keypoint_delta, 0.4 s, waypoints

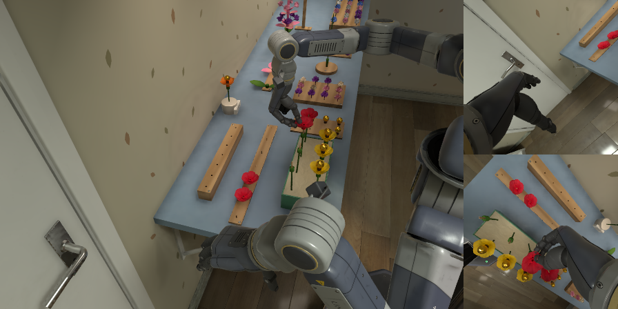R 150 671 844, 64 76 -15, -74 65 18, 0, tips 15 40 125, 24 54 125, 7 52 126, -10 41 61, -21 40 55. L -18 569 314, 0 100 0, 84 0 -54, 96, tips 15 12 123, 21 -106 124, 4 -106 125, -13 -107 122, -28 -104 102. Base. Camera 872, -4 69 73, 100 6 0

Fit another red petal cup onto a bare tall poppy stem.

R500504499503498500496504501t501504498i499498499m500498499r500500500l501499501 L500500500
